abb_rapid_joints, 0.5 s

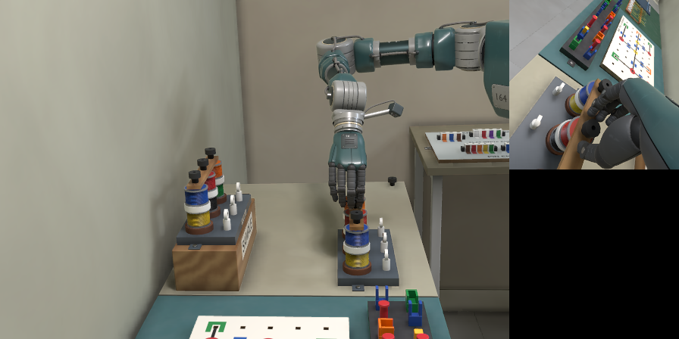R joints 86 44 -96 110 77 -47 12, 509 -12 141, 0 -1 -100, 53 85 -1, 35, tips 15 22 125, 21 72 126, 4 72 125, -12 73 122, -28 75 109. Torso joints 697. Base. Camera 1220 1091 620, -38 -87 -30, -91 42 -6
MoveAbsJ [86.5,43.8,-96.2,109.9,77.0,-46.8,11.6], vmax, fine, tool0;
g_MoveTo 35.4;
Set_thumb [15.4,21.6,124.8];
Set_index [21.1,71.9,125.5];
Set_middle [4.3,72.1,125.3];
Set_ring [-12.5,72.8,121.9];
Set_little [-27.8,74.7,109.0];
Set_torso [697.4];
Set_base [0.0,0.0,0.0];

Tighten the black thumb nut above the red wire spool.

MoveAbsJ [80.5,40.6,-87.2,98.0,103.6,-56.4,-37.8], vmax, fine, tool0;
g_MoveTo 35.1;
Set_thumb [15.2,22.3,124.5];
Set_index [20.6,71.7,124.8];
Set_middle [3.7,72.0,125.0];
Set_ring [-12.9,72.3,121.2];
Set_little [-27.8,74.8,109.0];
Set_base [0.0,-0.1,0.0];
